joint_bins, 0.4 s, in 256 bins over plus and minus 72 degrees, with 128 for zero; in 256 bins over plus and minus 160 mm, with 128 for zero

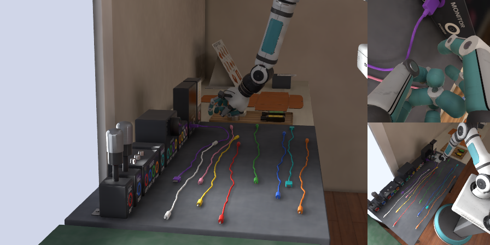R joints 34 61 100 -19 -25 81, 635 -351 71, 64 -27 -72, -17 -96 21, 31, tips 0 15 123, 33 -11 147, 20 28 147, 17 -12 101, 23 8 78. Torso joints 813. Base. Camera 361 1780 519, 19 -96 -21, -98 -19 0

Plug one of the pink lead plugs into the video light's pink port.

122 127 131 182 125 104 65 128 128 128 128 128 128 128 128 128 128 128 128 128 128 128 128 128 128 128
